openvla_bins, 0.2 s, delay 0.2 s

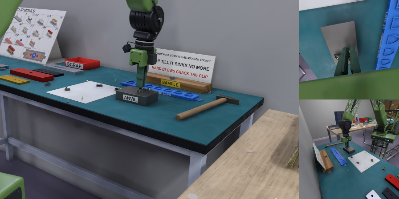R -32 -40 1119, -10 95 31, 43 -24 87, 8. Camera 338, 5 -95 -30

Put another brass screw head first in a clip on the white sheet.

128 125 127 128 128 128 34
